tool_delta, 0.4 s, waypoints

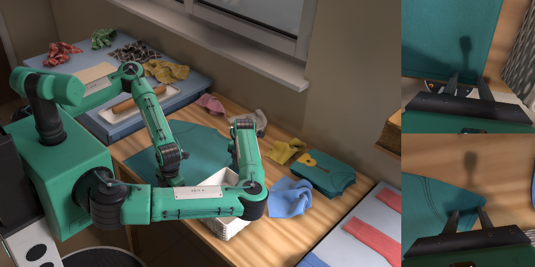R 160 1098 1151, -1 100 0, 69 0 -72, 44. L -113 1099 1006, -1 100 0, 68 1 -74, 44. Base. Camera 1114, 0 62 78, 100 0 0

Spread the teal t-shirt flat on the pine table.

R501500504500500500500 L500500502 B500500500
